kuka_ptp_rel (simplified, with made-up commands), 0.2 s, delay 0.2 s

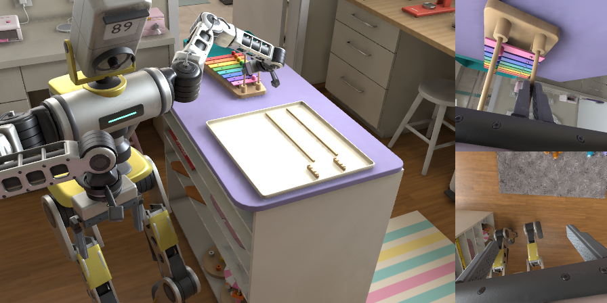R joints 111 50 -91 118 -71 97 -111, 363 -176 1018, 0 0 -100, 0 -100 0, 110. L joints 77 135 -114 74 -122 87 -56, -232 706 897, -82 8 -57, -9 -100 -1, 7. Torso joints 360. Base. Camera 1034 -448 1719, -62 53 -58, 63 77 2

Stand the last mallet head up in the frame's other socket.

L: PTP_REL {A1 0.76, A2 -0.55, A3 -1.35, A4 -0.59, A5 -0.03, A6 -0.56, A7 0.57}
L: GRIP(22.8)
